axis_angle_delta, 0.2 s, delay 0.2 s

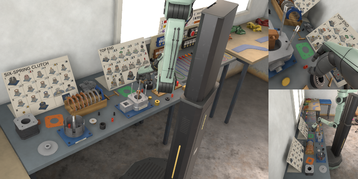R 353 -254 73, 1 -7 -100, 99 17 0, 14, tips 19 33 149, 20 79 150, 8 52 89, -13 48 80. Base. Camera -424 1201 1178, 41 -71 -58, -84 -54 8

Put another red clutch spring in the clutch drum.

position: -0.1 0.1 -3.1; gripper: 1.0; thumb: 0.0 0.3 0.0; index: 0.0 -0.2 0.0; middle: 0.0 0.0 -0.1; ring: 0.0 0.0 0.0
base: 0.0 0.0 0.0
